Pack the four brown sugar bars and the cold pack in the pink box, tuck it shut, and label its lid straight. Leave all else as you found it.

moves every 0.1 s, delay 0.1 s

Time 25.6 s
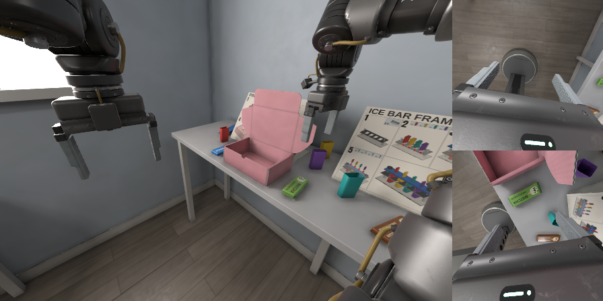C527 R567544362500600500585500553110e590481303 L450541316500600500585500553110e441475241 E468527

hold
R500499500 L500499500
R500496500e500497500 L500497500e500497500
R500493500e500493500 L500493500e500493500
R500489499e501489500 L500489499e500488500
R500486499e501486500 L500485499e500485500
R500482499e501482500 L500482499e500482500
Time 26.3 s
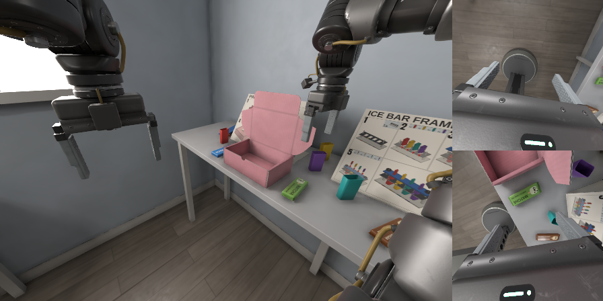C527 R567544362500600500585500553110e589480303 L450540316500600500585500553110e441475241 E468527

R500479500e500479500 L500479500e500479500
R499475500e498476500 L499476500e500477500
R499472500e496474499 L499472500e501476499
R500472500e496474499 L500472500e501476499
R500473500e498475499 L500473500e501476500
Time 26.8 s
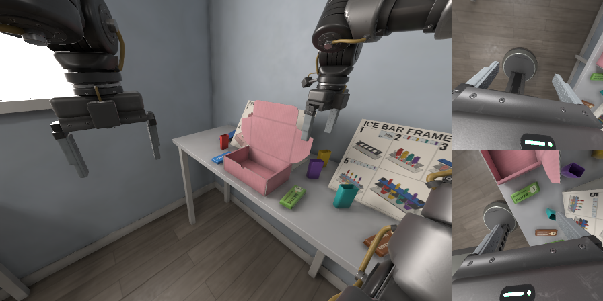C527 R567542362500600500585500553110e589481303 L449539316500600500585500553110e441476241 E468527

R500475500e499476500 L500475500e500476500
R500476500e500476500 L500476500e500476500
R500477500e501476500 L500477500e500476500
R500477499e501477500 L500477499e500476500
R500476499e500477500 L500476499e500477500
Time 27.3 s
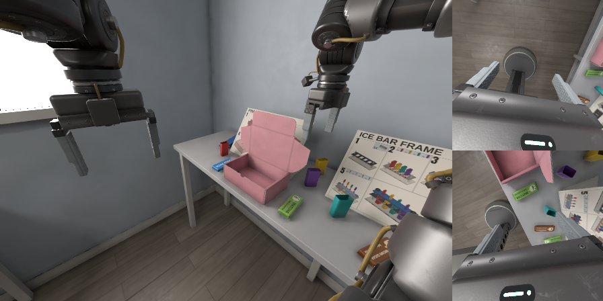C527 R567542362500600500585500553110e588481303 L450539316500600500585500553110e441476241 E468527

R500477500e500477500 L500477500e500477500
R500476500e499476500 L500476500e500477500
R500477500e500476500 L499477500e500476500
R500476500e500476500 L500476500e500476500
R500476500e501476500 L499477500e500476500
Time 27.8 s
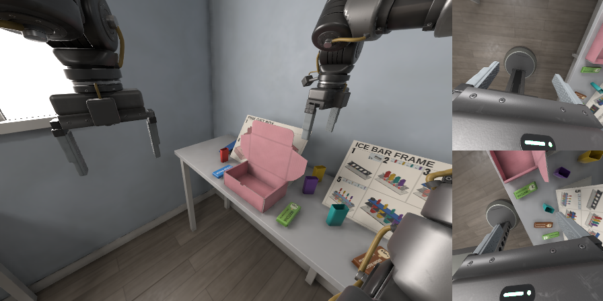C527 R567542362500600500585500553110e588481302 L450539316500600500585500553110e441476241 E468527

R500476500e501477501 L500477500e500476500
R500476500e500477500 L500476499e500476500
R499476500e500476500 L500475500e500477500
R499476500e500476500 L500476500e500477500
R500477499e501477500 L500478500e500477500
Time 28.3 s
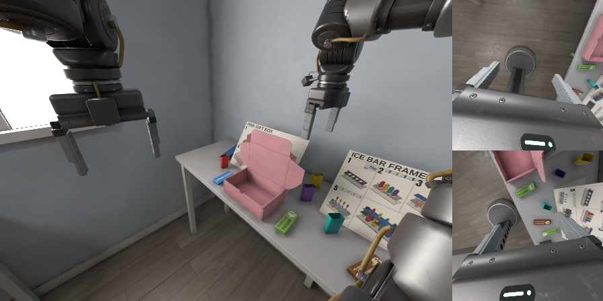C527 R567542362500600500585500553110e588481303 L450539316500600500585500553110e441476240 E468527

R500478499e501477500 L500478499e499477500
R500476500e500476499 L500476500e500477500
R500476500e500476500 L500476500e500476500
R500475500e499476500 L499475500e500476500
R500477499e500477500 L499476499e500476500
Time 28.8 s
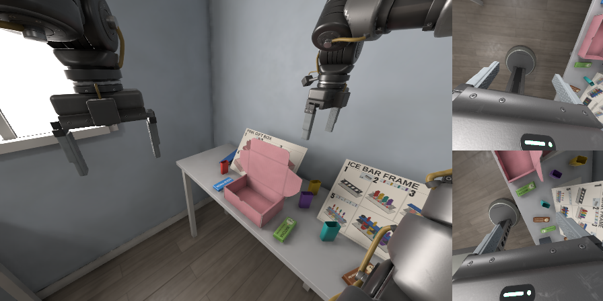C527 R567542362500600500585500553110e588480303 L450539316500600500585500553110e441475241 E468527

R500477500e501477500 L500477499e500477500
R500477500e501477500 L500477500e500476500
R500476500e500476500 L500476500e500476500
R500476500e500476500 L500476500e500476500
R499476499e500476500 L500476500e500476500
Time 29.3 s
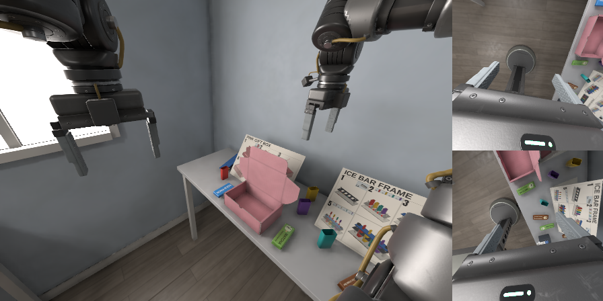C527 R567542362500600500585500553110e588481303 L449539316500600500585500553110e441476241 E468527

R499476499e501476500 L500477500e500476500
R500476499e500476500 L500476500e500476500
R500475500e500476500 L500476499e500476500
R500476500e500476500 L500476499e499476500
R500476500e500476500 L500476499e499476500
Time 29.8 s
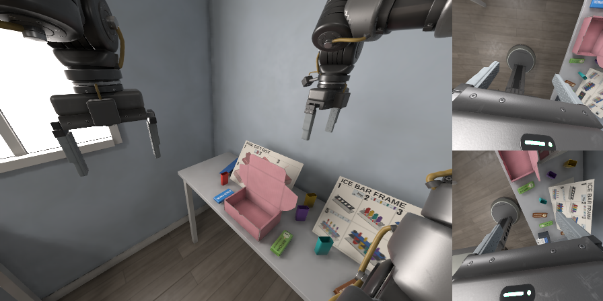C527 R567542362500600500585500553110e588481303 L450539316500600500585500553110e441476241 E468527

R500476500e500476500 L499475500e500476500
R500475500e500476500 L499476500e500476500
R500477500e501477500 L499477500e500476500
R500479500e502478501 L500479500e499476500
R500482499e505479502 L500482500e498477501
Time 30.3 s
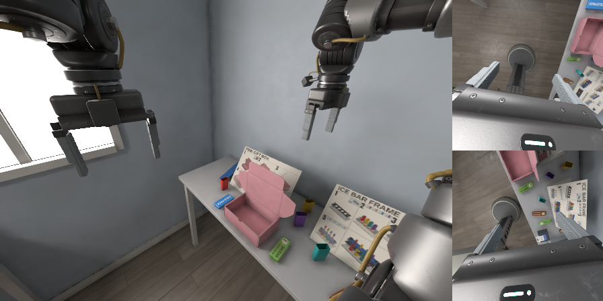C527 R567542362500600500585500553110e588481303 L449539316500600500585500553110e441476241 E468527

R500485499e504483501 L500486500e498481501
R499489500e502488500 L500489500e499487501
R499493500e500494500 L500493500e500494500
hold
hold
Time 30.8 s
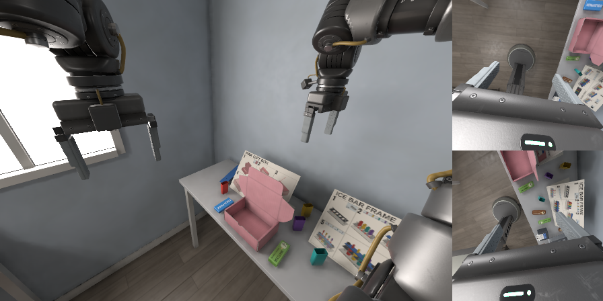C527 R567544362500600500585500553110e590481303 L450541316500600500585500553110e441475241 E468527

hold
L500499499
R500497500e500497500 L500496499e500497499
R500494500e500494500 L500494499e500494500
R500493500e500493500 L500493500e500493500
hold
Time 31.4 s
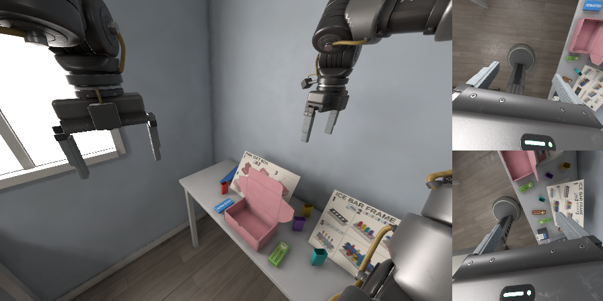C527 R567544362500600500585500553110e590481303 L450541316500600500585500553110e441475241 E468527

R500499499
hold
hold
E498501
E483505
E455512
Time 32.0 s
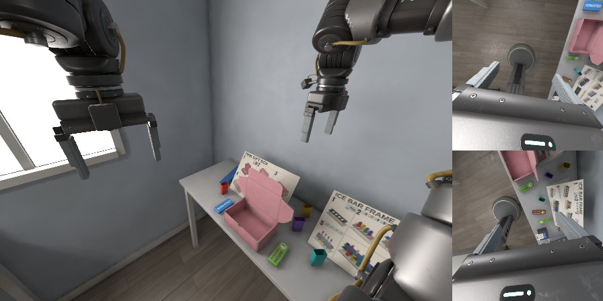C527 R566544362500600500585500553110e589481303 L449541316500600500585500553110e441475241 E468527

E420521
E389530
E368536
L500500499 E361538
E371535
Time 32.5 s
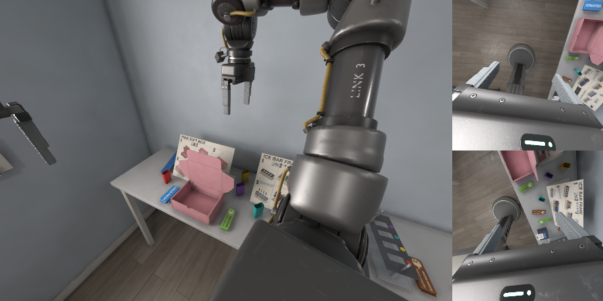C534 R496541379500600500550500586110e544478338 L414538284500600500551500586110e441472213 E440534

E395528
E430519
hold
hold
hold
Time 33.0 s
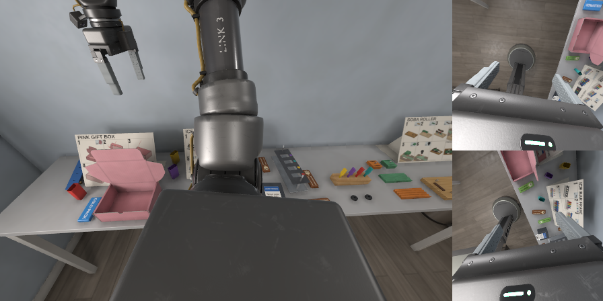C541 R432538365500600500509500600110e492475348 L398535243500600500509500600110e453469191 E415541

hold
hold
hold
R497512504498495501462e501503504 L502512506503499496462
R493527509496489502500e501511514 L505526515507497491500
R487548514493482504500e500525531 L510543527512494483500
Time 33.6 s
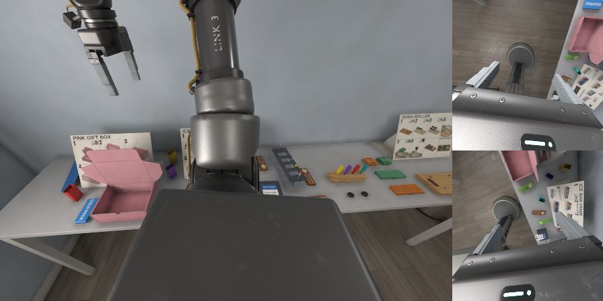C541 R428541365499600499503501600110e490475348 L398538243503600502506498600103e452469190 E414541

R481562516491477506500e499537544 L515552536517490476500
R479571513490476508500 L522553542520485470500
R479573506490476510500 L526544542522481466500
R480572496489477513500 L527528536522479463500
R482571488489478515500 L524513529521477462500
